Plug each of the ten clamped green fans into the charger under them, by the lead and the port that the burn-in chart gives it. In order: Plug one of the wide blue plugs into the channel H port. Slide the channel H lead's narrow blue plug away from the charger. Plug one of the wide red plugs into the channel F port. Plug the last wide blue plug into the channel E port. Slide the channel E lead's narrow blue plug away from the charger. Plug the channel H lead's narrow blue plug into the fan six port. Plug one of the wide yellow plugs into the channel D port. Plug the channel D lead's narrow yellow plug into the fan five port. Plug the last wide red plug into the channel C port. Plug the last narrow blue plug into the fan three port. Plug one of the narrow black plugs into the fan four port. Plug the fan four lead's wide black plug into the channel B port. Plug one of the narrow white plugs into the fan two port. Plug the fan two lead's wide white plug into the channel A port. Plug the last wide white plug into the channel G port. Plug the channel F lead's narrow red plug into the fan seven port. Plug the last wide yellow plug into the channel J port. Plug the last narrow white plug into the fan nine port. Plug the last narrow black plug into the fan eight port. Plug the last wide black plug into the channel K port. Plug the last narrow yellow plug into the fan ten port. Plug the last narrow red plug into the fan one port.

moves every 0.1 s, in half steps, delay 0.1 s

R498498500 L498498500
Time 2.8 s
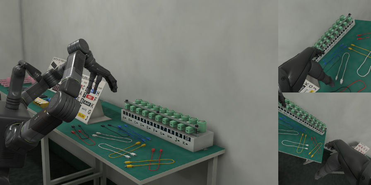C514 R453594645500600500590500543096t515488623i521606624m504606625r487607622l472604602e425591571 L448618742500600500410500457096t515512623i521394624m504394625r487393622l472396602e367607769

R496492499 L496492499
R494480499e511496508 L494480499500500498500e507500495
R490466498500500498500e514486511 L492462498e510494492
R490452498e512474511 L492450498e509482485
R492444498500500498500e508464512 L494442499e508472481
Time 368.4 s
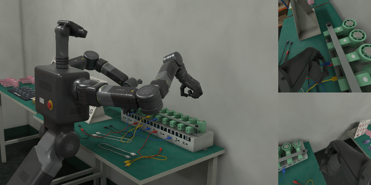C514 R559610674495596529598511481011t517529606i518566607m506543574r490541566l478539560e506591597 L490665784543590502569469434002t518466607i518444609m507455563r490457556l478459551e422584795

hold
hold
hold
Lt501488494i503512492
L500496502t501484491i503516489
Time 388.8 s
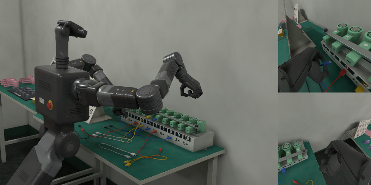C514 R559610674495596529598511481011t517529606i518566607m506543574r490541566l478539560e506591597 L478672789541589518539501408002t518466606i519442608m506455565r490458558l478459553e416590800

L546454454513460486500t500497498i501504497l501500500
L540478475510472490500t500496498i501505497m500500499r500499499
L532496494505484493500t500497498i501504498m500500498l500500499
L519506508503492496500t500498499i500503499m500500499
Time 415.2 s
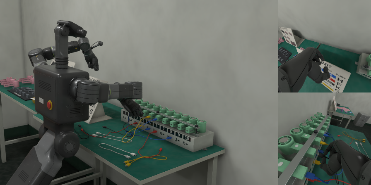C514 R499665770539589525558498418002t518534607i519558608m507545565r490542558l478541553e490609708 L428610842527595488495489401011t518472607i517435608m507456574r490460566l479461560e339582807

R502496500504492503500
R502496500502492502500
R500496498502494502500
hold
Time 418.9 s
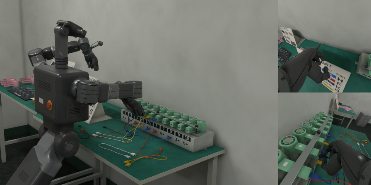C514 R501665772536590526559500420001t516535606i519557608m507545563r490543556l478542551e490608708 L428609842527595488495489401011t518472607i517435608m507456574r490460566l479461560e339582807

R507498504500502500500
R509498504500504500500
R511498506500506500500
R511498506502506500500
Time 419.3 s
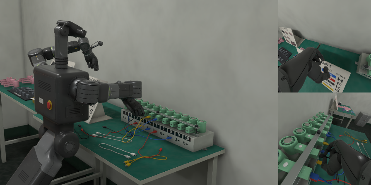C514 R501665772536590526558500419000t516536606i519558608m507545563r490543556l478542551e489608708 L428609842528595488495489401011t518472607i517435608m507456574r490460566l479461560e339582807

R513498509502506500500
R515498509
R517498509500504500500
R517498509500506500500t508521488
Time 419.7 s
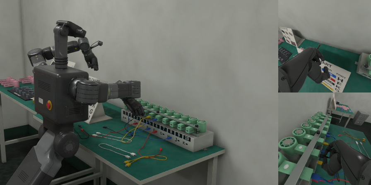C514 R501665773537590525556500417000t515536605i519558608m507545563r490543556l478542551e488608709 L428609841528595488495489401011t518472607i517435608m507456574r490460566l479461560e339582807

R514500511500512500500
R511500508500514498500
R511500504500500498500
R512500500500482500500
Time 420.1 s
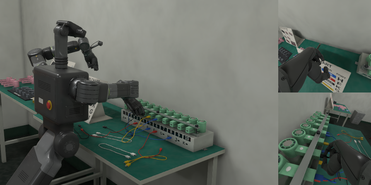C514 R502665774538590522550500414000t515536606i519558608m507545563r490543556l478542551e485608711 L428609841528595488495489401011t518472607i517435608m507456574r490460566l479461560e339582807

R515500499500480500500
hold
R512498502
hold
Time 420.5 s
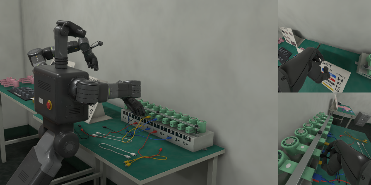C514 R502665774536590526558500419001t516535606i519558608m507545563r490543556l478542551e488608709 L428609841528595488495489401011t518472607i517435608m507456574r490460566l479461560e339582807

hold
R504498499t504512495i502488493
R499498496t500501500i500499500
R499498496t500499500i500501500
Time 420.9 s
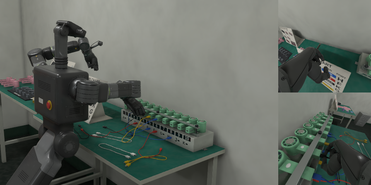C514 R502665774536590526558500419001t516535606i519558608m507545563r490543556l478542551e488608709 L428609842528595488495489401011t518472607i517435608m507456574r490460566l479461560e339582807

R497498495498500502500t499498500i499502500
R493498493497498506500t500497501i500502500
R488498489494494511500t500497501i500503500
R486498487491492513500t500494500i499506500m500499504r500498503l501498502
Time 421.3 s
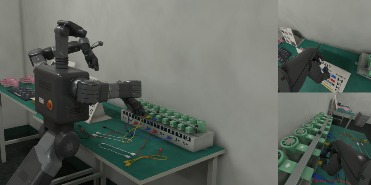C514 R501665773536590525558499419004t516533607i519559608m507545563r490543556l478542551e489608709 L428610842527595488495489401011t518472607i517435608m507456574r490460566l479461560e339582807

R486498487491494513500t501497499i499505499m500498507r500499503l500499503
R492500490494496509500m500498508r500498507l501498506
Rt502500500m500500506r500500504l500499504
R499498496m500501505r500499503
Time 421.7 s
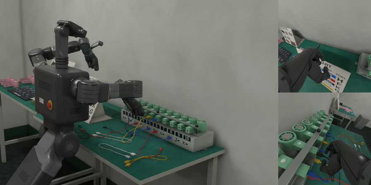C514 R499665771527594521561500421010t516528606i518565608m507543569r490542560l478540554e490607708 L428610842527595488495489401011t518472607i517435608m507456574r490460566l479461560e339582807

Rr500500502l500500502
Rr500500502
R506490501500496500500r500500502
R515476505500488500500r500500502l501500501
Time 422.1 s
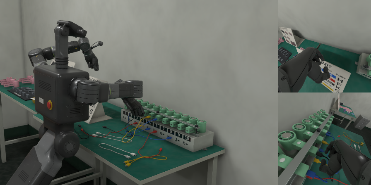C514 R499665771527594521562500421011t518528607i518565608m507543574r490541564l478540558e490607708 L428610842527595488495489401011t518472607i517435608m507456574r490460566l479461560e339582807

R528456512500478500500
R542436516500466500500r500499501
R551426520500460500500r500499501l500500501
R555420523500458500500
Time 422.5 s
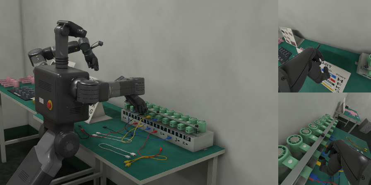C514 R503658774524594524572500430011t518528607i518565608m507544574r490541566l479540559e493602705 L428610842527595488495489401011t518472607i517435608m507456574r490460566l479461560e339582807

R549428520502462500500
R540442516502468500500
R525462509500478498500
R511480504500490498500
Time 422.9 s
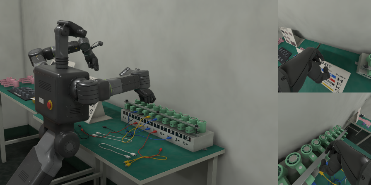C514 R513645778516594529587500451011t518528607i518565608m507544574r490540566l479539560e499592700 L428610842527595488495489401011t518472607i517435608m507456574r490460566l479461560e339582807

hold
hold
R501498496
hold
hold
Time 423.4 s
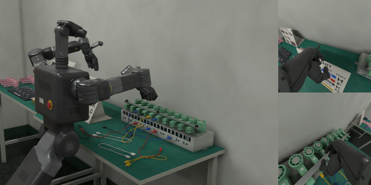C514 R514643779516594530589500455011t518528607i518565608m507544574r490540566l479540560e500591699 L428610842527595488495489401011t518472607i517435608m507456574r490460566l479461560e339582807

hold
R499498496
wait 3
R509492475500498502500 L497506483502488500500t500502500i500498500
R519484453500496502500 L494516468502474498500
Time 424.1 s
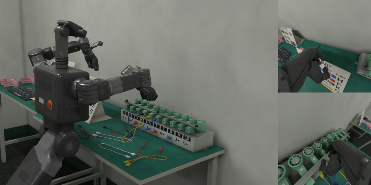C514 R514643779516594530589500455011t518528607i518565608m507544574r490540566l479540560e500591699 L428610842527595488495489401011t518472607i517435608m507456574r490460566l479461560e339582807

R534472421500494502500e556490423 L490530445502458498500
R540468402501494504500e559486406 L487538432502446498500e508492502
R546466389501492504500 L484546424504438499500e521484506
R546462389499492504500 L484544424504436499500e537476509
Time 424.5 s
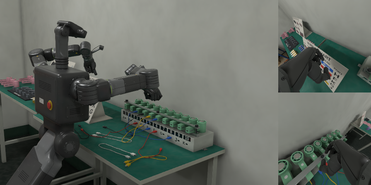C514 R521638764513594531591502458011t518528607i518565608m507544574r490540566l479540560e509589686 L426616832531595498524491403014t518473607i517433608m507456574r490460566l479461560e339582807

R546464389497492504500 L484548426504436499500
R546464393497492506500 L484546427502438500500
R546464391499492504500 L484548426502436500500
R546464389499492504500 L486548424504436501500e586462509
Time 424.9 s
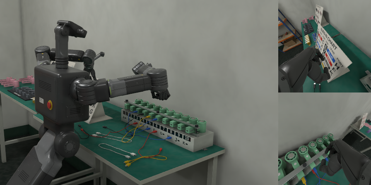C514 R530631743509595531593504463011t518528607i518565608m507544574r490540566l479540560e518585663 L423625819530594514561493421014t518473607i517433608m507456574r490460566l479461560e348578809

R547464387499492504500 L486548424504436501500e594450500
R546464389499492506500 L486544426504436503500e595452496
R546464389499492504500 L484544426502436502500e595476496
R544464390499492504500 L486546426504436503500e592498500
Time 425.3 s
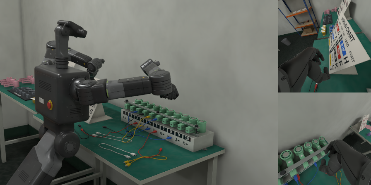C514 R539625721504595531595506468011t518528607i518565608m507544574r490540566l479540560e520583639 L421635805520594528589495454014t518473607i517433608m507456574r490460566l479461560e365570810

R544464390497492504500 L488548428504436503500e586508499
R544464390497492504500 L492550429502436502500e582516496
R546464391497492504500 L501552435502436502500
R546462391499492504500 L514556442502436502500
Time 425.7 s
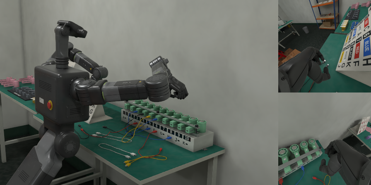C514 R548618700500595530596508474011t518528607i518565608m507544574r490540566l479540560e515584617 L418644792505593537600497494014t518473607i517433608m507456574r490460566l479461560e382571810

R546462391499492504500 L534564454501436504500
R543466396499492504500 L554568466499438504500
R535470413 L573572482500442502500
R525478436498496502500 L585570494500448502500
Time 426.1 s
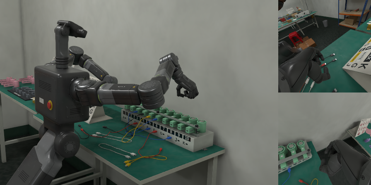C514 R557612679496595530597511479011t518528607i518565608m507544574r490540566l479540560e508587601 L425657783487592536593499536014t518473607i517433608m507456574r490460566l479461560e397578808

R513484466 L589570503500454502500
R502492488 L582566506500460500500
L572564506500468500500
R496498501500500498500 L556562505500474500500
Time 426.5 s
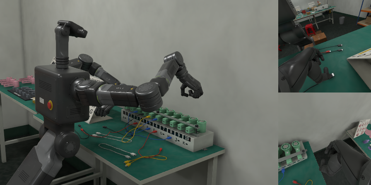C514 R559609673495596529597511480011t518528607i518565608m507544574r490540566l479540560e505588597 L441670783474591531578501563014t518473607i517433608m507456574r490460566l479461560e411590803

L534552503500484498500
L514538503
L502520502
hold
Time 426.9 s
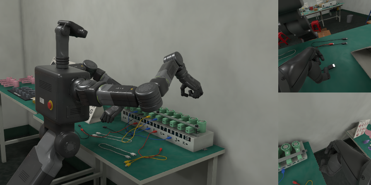C514 R559610673496596529597510480011t518528607i518565608m507544574r490540566l479540560e505588596 L448680784471591528571501570014t518473607i517433608m507456574r490460566l479461560e417599800

hold
L498498502500500500500
hold
hold
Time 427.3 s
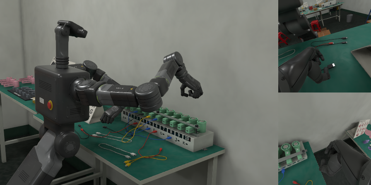C514 R559610673496596529597511480011t518528607i518565608m507544574r490540566l479540560e505588596 L448680784471591529571501570014t518473607i517433608m507456574r490460566l479461560e418599799

L498498500
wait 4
R495496503 L497500504
R495496505
hold
hold
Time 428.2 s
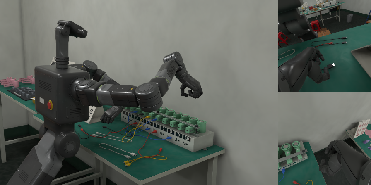C514 R559609673496596529597511480011t518528607i518565608m507544574r490540566l479540560e505588597 L448681784471591528571501570014t518473607i517433608m507456574r490460566l479461560e418600799

hold
L495510503
L493522507
L490536510
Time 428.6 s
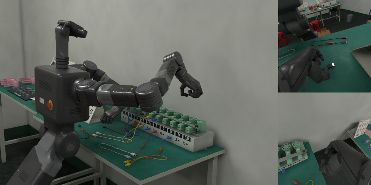C514 R559609674496596529597511480011t518528607i518565608m507544574r490540566l479540560e505588597 L447682784471591528571501570014t518473607i517433608m507456574r490460566l479461560e418600799

L490540510502498498500
L491538506
L493528505
L496518501
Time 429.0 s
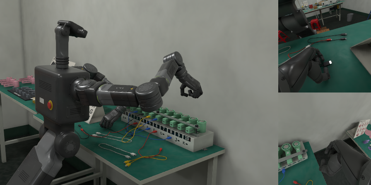C514 R559609674496596529597511480011t518528607i518565608m507544574r490540566l479540560e505588597 L446689786471591529571500571014t518473607i517433608m507456574r490460566l479461560e418604799

L498510500
L498504500
hold
Lt499500500
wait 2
Lt499495500i500505500
hold
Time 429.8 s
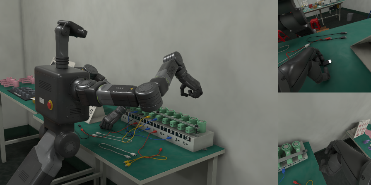C514 R559609674496596529597511480011t518528607i518565608m507544574r490540566l479540560e505588597 L446691786472591529571499571014t518473606i517433608m507456574r490460566l479461560e418606799

hold
Li501505500
Lt500498500i501505500
hold
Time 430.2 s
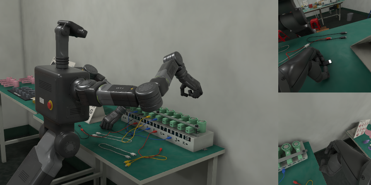C514 R559609674496596529597511480011t518528607i518565608m507544574r490540566l479540560e505588597 L446691786472591529571499571007t518469606i518438608m507456574r490460566l479461560e418606799

Lt500501500i500501500
Lt500499499i500502499m500500499r500500499l500500499
Lt500496498i500504498m500500497r500500497l500500497
Lt500494497i501505497
Lt500495498m500500497r500500497l501500497
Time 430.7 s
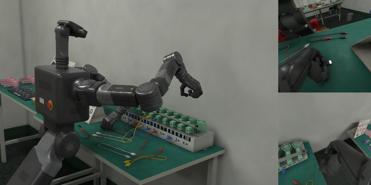C514 R559609674496596529597511480011t518528607i518565608m507544574r490540566l479540560e505588597 L446691786472591529571499571005t518468606i518441607m507456573r490460565l479461559e418606799

Lt500494498i501507497m500500497r500500497l501499498
Lm500500497l501499498
Lm500500497r500500497l500500498
hold
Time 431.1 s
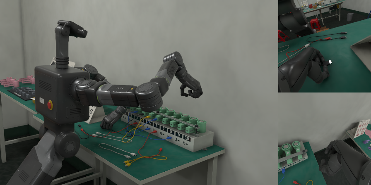C514 R559609674496596529597511480011t518528607i518565608m507544574r490540566l479540560e505588597 L446691786471591529571500571004t518467606i518440608m507456569r491460561l479460555e418606799

Lm500500497r499500497l500500498
L498498500
L498494500m500500497r500499498l500499498
L498484500
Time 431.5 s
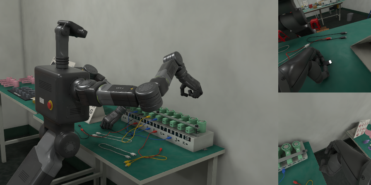C514 R559609674496596529597511480011t518528607i518565608m507544574r490540566l479540560e505588597 L446691786471591529571500571004t518467606i518440608m507456566r490460558l479460553e418606799

L498472502t500497498i501506497m500499497r500499498
L498462502t500498499i501504498m500499499r499499499l500499499
L498456502r499499500l500499500
L496458499m500500502r500499501l500500501
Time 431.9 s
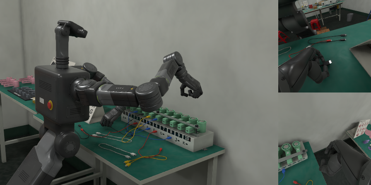C514 R559609674496596529597511480011t518528607i518565608m507544574r490540566l479540560e505588597 L446686786472591529571499571005t518467606i518440608m507455563r490459557l478459551e417603800

L498464500
L498480500
hold
hold
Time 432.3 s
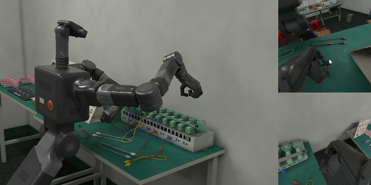C514 R559609674496596529597511480011t518528607i518565608m507544574r490540566l479540560e505588597 L446680786472591529571499571005t518467606i518440608m507455565r490458558l478459553e416599801

hold
L500476502500506500500
L506450501498516500500
L518418503498534500500
L526408505500550500500
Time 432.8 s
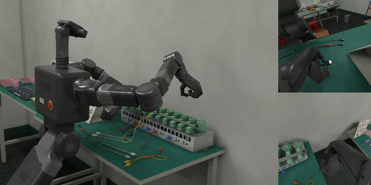C514 R559609674496596529597511480011t518528607i518565608m507544574r490540566l479540560e505588597 L447674786474592530575500566005t518467606i518440608m507455565r490458558l478459553e416597801

L531418506500560500500
L533438507500564502500m500500501r500500501
L533462509500564502500
L533476509500564502500e526464472
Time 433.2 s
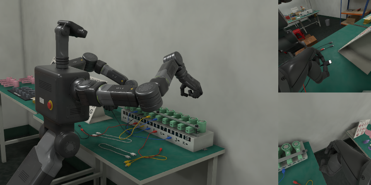C514 R559609673496596529597511480011t518528607i518565608m507544574r490540566l479540560e505588597 L454660788487592538595501531005t518467606i518440608m507455566r490458558l478459553e419587798

L531490508500564500500e526458470
L533496509502564500500e522462472
L531506508502564500500e513490488
L533514509500564500500t500499499
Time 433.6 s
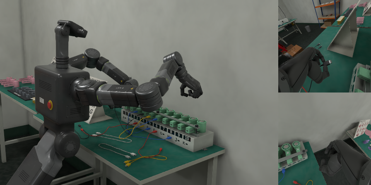C514 R559610673496596529597511480011t518528607i518565608m507544574r490540566l479540560e505588597 L462659790505591540599502483005t518467606i518440608m507455566r490458559l478459553e424580792

L533530509500562500500
L533544510500562500500
L531564508500562500500t500498499i501505498e506536503
L531576510500558500500t500497498m500500499r500500499e497562514
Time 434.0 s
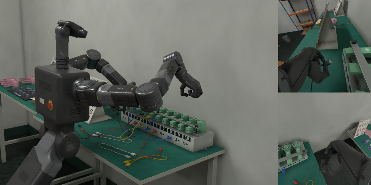C514 R559609674496596529597511480011t518528607i518565608m507544574r490540566l479540560e505588597 L469665791519592535586502449005t518467606i518440608m507455566r490458559l478459553e425581792

L528578512500546500500t500496498i501506497m500500498r500499498l500499499e498566512
L526566513500534498500i501507497m500500497e501550504
L524548515500522498500t500495497i501508496l500499499e502540500
L520534514500514498500r499500499e497542504
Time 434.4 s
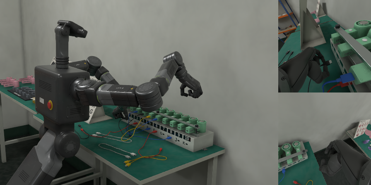C514 R559609674496596529597510480011t518528607i518565608m507544574r490540566l479540560e505588597 L475679793528592528567502426004t518467606i519441608m507455564r490457557l478458552e425592793

R496496499 L516520513e497534504
L510512512t500497498i501506497l500500499
L504504509t500499499i501504498l501500500
Lm500500501r500500501l501501501
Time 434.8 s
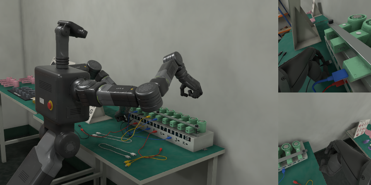C514 R559609674496596529597511480011t518528607i518565608m507544574r490540566l479540560e505588597 L479684795530592527564502423004t518467606i518441608m507455563r489457556l478458551e425598794

L498498500m500500502
Lr500501502
hold
hold
L502500502499502504500
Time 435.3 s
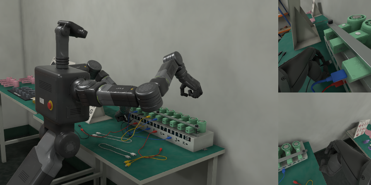C514 R559609674496596529597511480011t518528607i518565608m507544574r490540566l479540560e505588597 L479684796530592527564502423005t518468606i519441608m507455565r490458558l478459552e425598794

L503500505497504506500
L503498505
L503496505
L504498503
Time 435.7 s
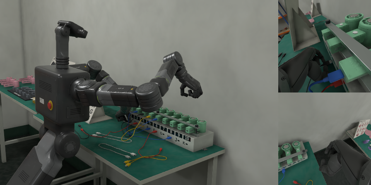C514 R559609674496596529597511480011t518528607i518565608m507544574r490540566l479540560e505588597 L480684796528593525563503422005t518468606i519441608m507455565r490458558l478459552e425598793

L504498503
hold
hold
L498498502
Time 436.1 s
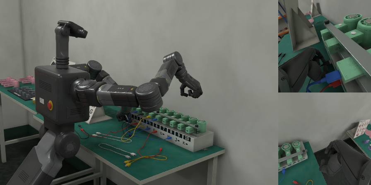C514 R559609674496596529597511480011t518528607i518565608m507544574r490540566l479540560e505588597 L481684797528593525563503422005t518468606i519441608m507455565r490458558l478459552e425598793

hold
hold
Lt499496498i501506496m500500501l500500501
Lt499495498i501508496m499500500r500499499l501500500
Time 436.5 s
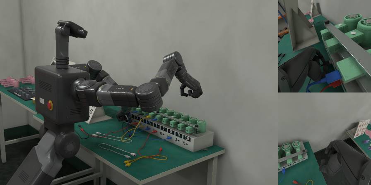C514 R559609674496596529597511480011t518528607i518565608m507544574r490540566l479540560e505588597 L481684797528593525563503422005t518468606i519441608m507455565r490458558l478459552e425598793

L500498502m500500499r500499498l500500499
Lm500500498
L502498502l500499499
L503498505500498500500
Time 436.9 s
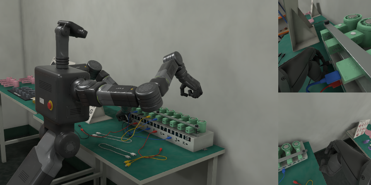C514 R559609674496596529597511480011t518528607i518565608m507544574r490540566l479540560e505588597 L481684797528593526563503422005t517467606i518441608m507455564r490458557l478459552e425598793

L505498505500496500500t501494497i502509495m500500499r500499499
L505498505500496500500t501492496i502510494e500512498
Lt502490495i503512493e498512500
Lt502489494i503513492
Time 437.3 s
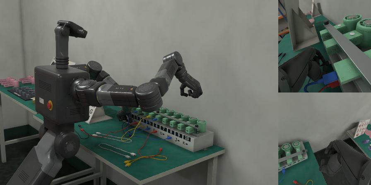C514 R559609673496596529597510480011t518528607i518565608m507544574r490540566l479540560e505588597 L481684797527593526564503423004t517467606i518441608m507455563r490457556l478458551e426599793

Lt502488494i502514491
Lt503487493i500515490
Lt503487494
hold
